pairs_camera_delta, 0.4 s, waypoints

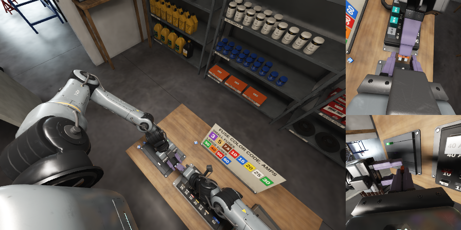R 34 271 728, -49 -10 86, 49 78 37, 8. L 16 260 747, 49 78 38, -72 61 -34, 41. Base. Camera 892, 0 -48 -88

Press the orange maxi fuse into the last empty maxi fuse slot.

R: position x=+58 y=+50 z=-24 rotation rx=-17.5 ry=+6.3 rz=+16.7 grip=-8 | L: position x=-61 y=-33 z=+25 rotation rx=+2.5 ry=-12.9 rz=-1.2 | base forward=+0 left=+0 turn_left=+0.0
